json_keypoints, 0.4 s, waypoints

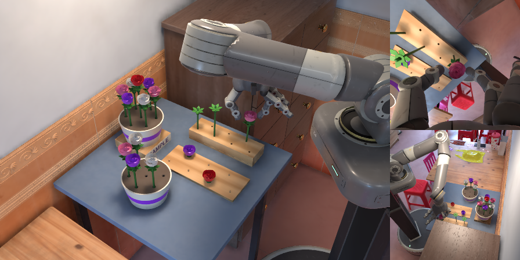R 233 -363 944, -4 1 -100, -99 12 4, 49, tips 0 -37 176, 30 125 157, 0 35 178, -30 124 157. Base. Camera 574 713 1827, -11 -75 -65, -99 15 0
{"arm": {"points": [237.9, -363.6, 1064.4, 267.6, -366.9, 943.1, 198.9, -358.6, 945.8], "thumb": [0.0, -37.4, 176.1], "index": [30.3, 124.7, 156.8], "middle": [0.0, 35.1, 178.1], "ring": [-30.3, 124.4, 156.9]}, "base": [0.0, 0.0, 0.000]}

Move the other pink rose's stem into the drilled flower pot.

{"arm": {"points": [238.0, -363.6, 1064.3, 262.5, -366.3, 943.2, 204.1, -359.3, 945.5], "thumb": [0.0, -32.4, 176.1], "index": [30.3, 124.6, 156.9], "middle": [0.0, 30.1, 178.1], "ring": [-30.3, 124.3, 157.1]}}
